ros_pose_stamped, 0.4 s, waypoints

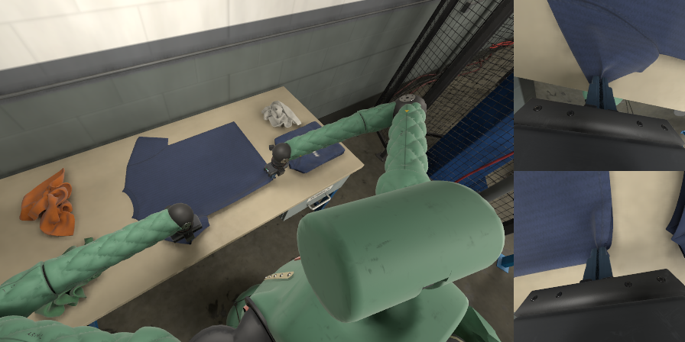R 577 -308 844, 11 0 -99, 0 -100 0, 2. L 492 176 882, 2 0 -100, 0 -100 0, 3. Base. Camera 125 194 1828, 43 -37 -82, -55 -83 9
right_pose: {position: {x: 0.5774, y: -0.3079, z: 0.8444}, orientation: {x: -0.999, y: -0.001, z: -0.054, w: 0.000}}
right_gripper: {position: 0.0021}
left_pose: {position: {x: 0.4917, y: 0.1760, z: 0.8819}, orientation: {x: 1.000, y: 0.001, z: 0.009, w: 0.001}}
left_gripper: {position: 0.0031}
base: {forward: 0.0000, left: 0.0000, turn_left: 0.000}

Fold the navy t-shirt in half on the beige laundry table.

right_pose: {position: {x: 0.6017, y: -0.3077, z: 0.8699}, orientation: {x: -1.000, y: -0.001, z: 0.023, w: -0.002}}
right_gripper: {position: 0.0000}
left_pose: {position: {x: 0.5425, y: 0.1741, z: 0.9348}, orientation: {x: 0.999, y: 0.001, z: -0.050, w: -0.002}}
left_gripper: {position: 0.0000}
